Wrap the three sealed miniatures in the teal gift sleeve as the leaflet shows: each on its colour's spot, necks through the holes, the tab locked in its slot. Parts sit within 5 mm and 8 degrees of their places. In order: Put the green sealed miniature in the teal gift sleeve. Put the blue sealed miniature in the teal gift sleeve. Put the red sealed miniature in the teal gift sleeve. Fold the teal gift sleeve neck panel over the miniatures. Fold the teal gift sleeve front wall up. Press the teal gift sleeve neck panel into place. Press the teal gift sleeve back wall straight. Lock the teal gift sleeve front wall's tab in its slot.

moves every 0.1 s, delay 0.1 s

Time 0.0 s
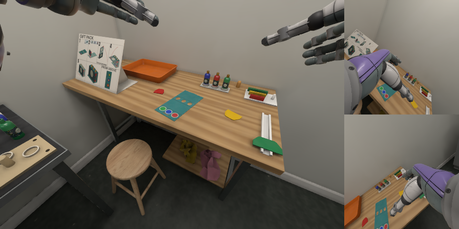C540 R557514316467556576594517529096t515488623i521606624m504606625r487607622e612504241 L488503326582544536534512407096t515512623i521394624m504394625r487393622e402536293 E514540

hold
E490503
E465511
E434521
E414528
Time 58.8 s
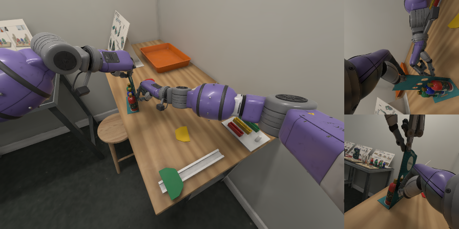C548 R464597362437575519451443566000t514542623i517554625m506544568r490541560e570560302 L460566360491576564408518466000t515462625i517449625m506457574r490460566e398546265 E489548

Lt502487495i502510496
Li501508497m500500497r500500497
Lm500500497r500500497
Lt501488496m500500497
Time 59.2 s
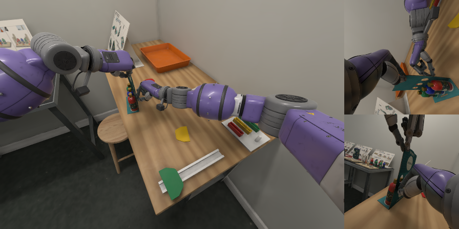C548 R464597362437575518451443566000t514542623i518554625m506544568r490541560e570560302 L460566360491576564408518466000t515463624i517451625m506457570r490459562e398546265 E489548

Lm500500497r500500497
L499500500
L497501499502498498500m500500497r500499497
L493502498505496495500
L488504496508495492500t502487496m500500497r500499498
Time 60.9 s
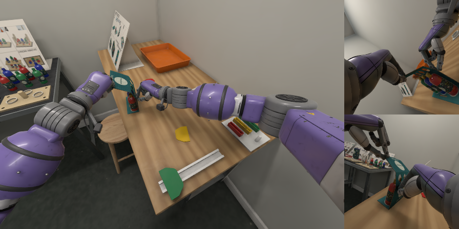C548 R464597362437575519451443566000t515542623i518553625m506544568r490541560e570560302 L443576354492557582457572445000t514463625i517451625m506456563r490457556e410589236 E489548

L493513499504486487500t503486495
L494513499504487486500
L494514499503487485500
L495515500503487485500
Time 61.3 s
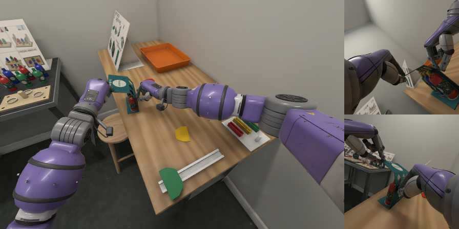C548 R464597362437575519451443566000t515542623i518554625m506544568r490541560e570560302 L440581354489555583483581444000t514464625i517450625m506456563r490457556e430601232 E489548

L496515500503488485500
L496515500503490484500t506484495
L496516500503491483500
L497515500503491484500
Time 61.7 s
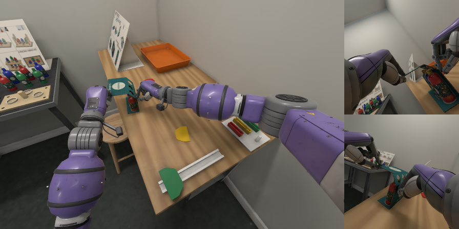C548 R464597362437575519451443566000t515542623i518554625m506544568r490541560e570560302 L438586353489553584511585448000t514465625i517450625m506456563r490457556e450606230 E489548

L498513500502492486500e538499501
L499510500501493488500e527498502
L499508500501495492500
hold
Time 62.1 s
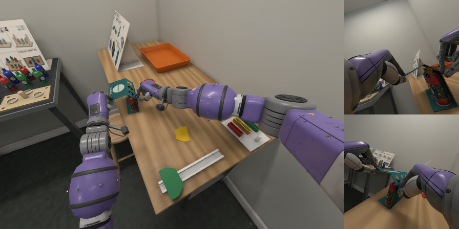C548 R464597362437575519451443566000t515542623i518554625m506544568r490541560e570560302 L437591353491552585532582453000t514465625i517450625m506456563r490457556e461606230 E489548

hold
L500500501499500499500
hold
hold
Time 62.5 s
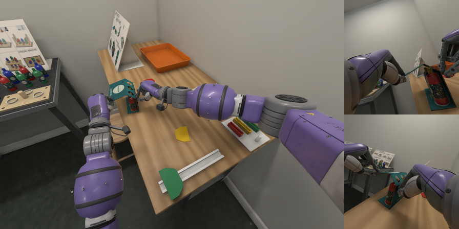C548 R464597362437575519451443566000t515542623i518554625m506544568r490541560e570560302 L437591353491552585534582454000t514465625i517450625m506456563r490457556e462606230 E489548

hold
Le498500500
Le490501498
Le482501497
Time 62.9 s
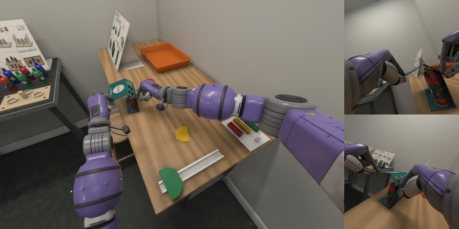C548 R464597362437575519451443566000t515542623i518554625m506544568r490541560e570560302 L437591353491552585534582454000t514465625i517450625m506456563r490457556e460606230 E489548

Le477501497
Le473501497
Le470499498
Le466497499
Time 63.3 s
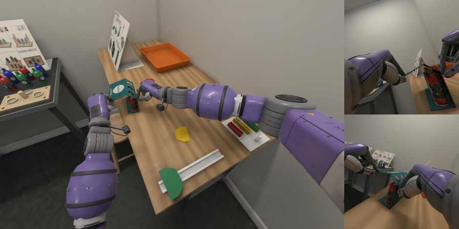C548 R464597362437575519451443566000t515542623i518554625m506544568r490541560e570560302 L437591353491552585534582454000t514465625i517450625m506456563r490457556e449606229 E489548

Le462495500
Le458492502
Le456488504
R501500500 L500502501500498498500e472491505
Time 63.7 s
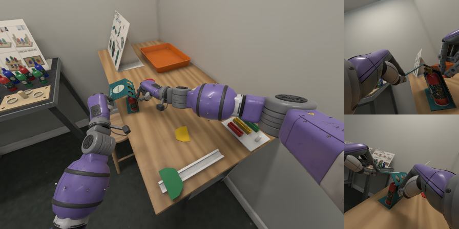C548 R464597362437575519451443566000t515542623i518554625m506544568r490541560e570560302 L437591353491552585534582454000t514465625i517450625m506456563r490457556e433603229 E489548

R502500501 L500505500500497495500
L501507501500495491500
R502500501 L502510501500493487500e519505503
L502512501500492485500e515503504
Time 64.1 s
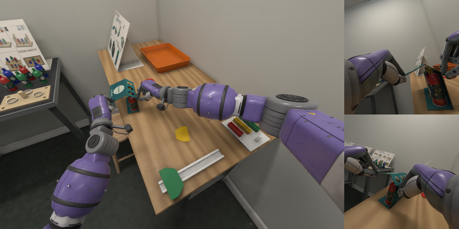C548 R465597363437575519451443566000t515542623i518554625m506544568r490541560e571560302 L437594353492552585547577457000t514465625i517450625m506456563r490457556e435603230 E489548

L503512501500492484500e511501506
L503512501500491483500e508500507
L503512502500492483500e507500508
L504512502499492483500e505499509
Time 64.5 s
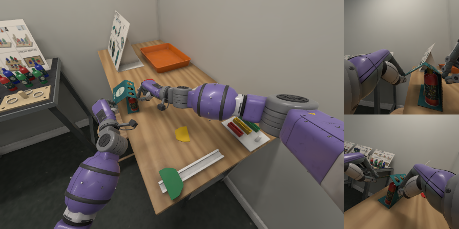C548 R465597363437575519451443566000t515542623i518554625m506544568r490541560e571560302 L438599353495553585569563465000t514465625i517450625m506456563r490457556e439604232 E489548

L505512502497493483500e504498510
L506512503495494484500e502497513
L507512504492494484500e501496515
L509512505489496485500e500494518
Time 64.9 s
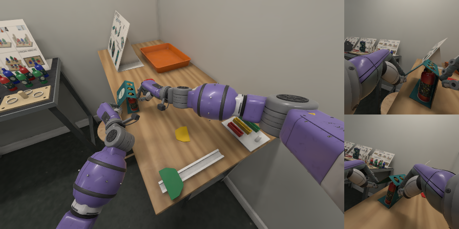C548 R465597363437575519451443566000t515542623i518554625m506544568r490541560e571560302 L441604354500559581585543469000t514465625i517450625m506456563r490457556e440603237 E489548

L511511506487497486500e499492521
L511510506487497487500e498491521
L512508506488498488500e497491521
L510506504490499490500e497492517
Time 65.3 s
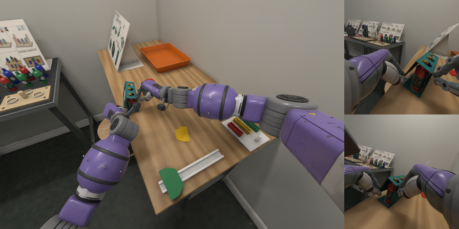C548 R465597363437575518451443566000t515542623i518554625m506544568r490541560e571560302 L446609356509571570593520468000t516465625i517450625m506456563r490457556e439599246 E489548

L506504503493499493500e498493513
L504502502496499496500e498495508
hold
hold
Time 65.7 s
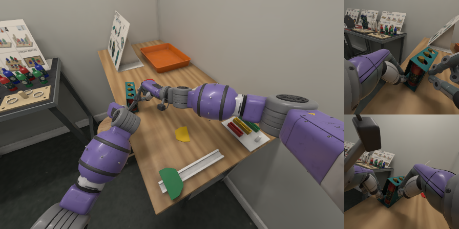C548 R465597363437575518451443566000t515542623i518554625m506544568r490541560e571560302 L448611357513574565594512468000t517464625i517450625m506456563r490457556e439597249 E489548

hold
hold
R498500500 L500502501500502500500
R497500499 L501504501500503500500e492498500
L501505501t501485494e489497501
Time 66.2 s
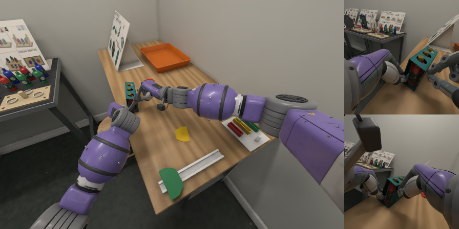C548 R465597363437575519451443566000t515542623i518554625m506544568r490541560e570560302 L448611357514574565593512467000t517464625i517450625m506456563r490457556e437597249 E489548

L501505501e491497502
L502504500499501500500
L502503500
hold
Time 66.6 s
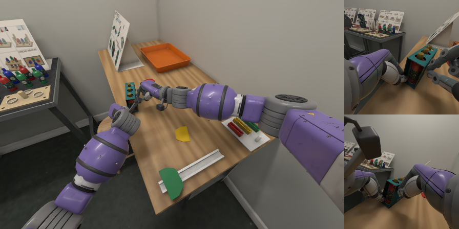C548 R464597362437575519451443566000t515542623i518554625m506544568r490541560e570560302 L449613357514575565593512466000t518463624i517449625m506456563r490457556e435596250 E489548

L501503500t499485495
hold
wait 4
L500503501497500497500
L500503501495501495500
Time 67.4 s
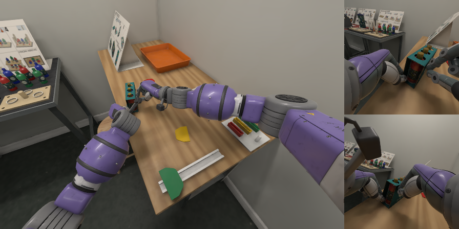C548 R464597362437575519451443566000t515542623i518554625m506544568r490541560e570560302 L449613357515575565593511465000t518463624i517449625m506456563r490457556e435596250 E489548

L500503502493501495500t498486495
L500503502493501495500
L500503501493500495500
L500503501494500496500
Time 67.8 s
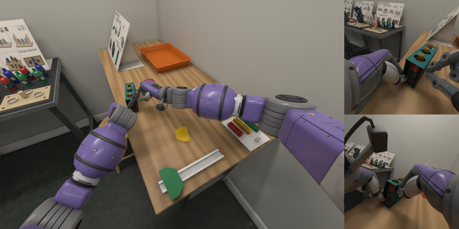C548 R464597362437575519451443566000t515542623i518554625m506544568r490541560e570560302 L449613357521579558593501464000t518463624i517449626m506456563r490457556e435595253 E489548

L500503501496501497500
hold
Lt497486495i502509497
L501503500499500500500
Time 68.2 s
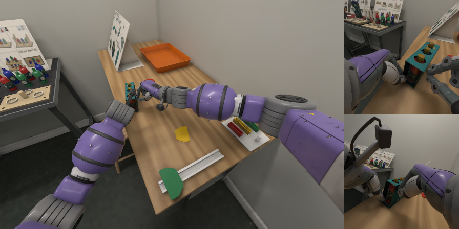C548 R464597362437575519451443566000t515542623i518554625m506544568r490541560e570560302 L449613358524580555593497464000t517463624i517449626m506456563r490457556e435594254 E489548

hold
hold
R509497500t500500499i500499500m500500501r500500501 Lt498493498i500505499
R519493500t500492500i499507501m500499503r500499503 L501502500t499500500i499500500
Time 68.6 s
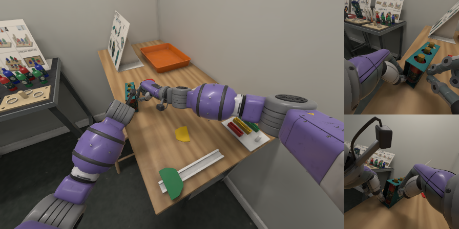C548 R465597362437575518451443566000t515542623i518554625m506544568r490541560e572560302 L449613357523580555593497465000t517463624i517449626m506456563r490457556e436594254 E489548

R527486505t500483501i498515501m500499505r500499505 L501501500t500501500i500499500
R529480509t500482501i498517500m500500505 Lt500501500i500499501
R525480511m500500502r500500503 L500501499t500502499i500498500
R517484509t500495500m500500502 L500500497t500502499i500496500
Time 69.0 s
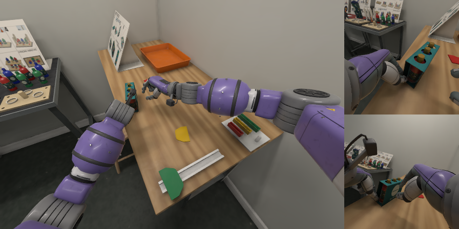C548 R476590365437575519452443566016t515525624i516569626m506543573r490540565e580552301 L449613357524580555593497464000t518466625i517447626m506456563r490457556e436594254 E489548

R509492505t500499500m500500501 L500500491t499508499i499488499m500501504r500502504
L498497485t498513500i498481498r500503506
Rt500501500 L493488480t498510501i498480498m500502505r500503507
L487478477t499504501i499491500m500500506r500501506e483500488
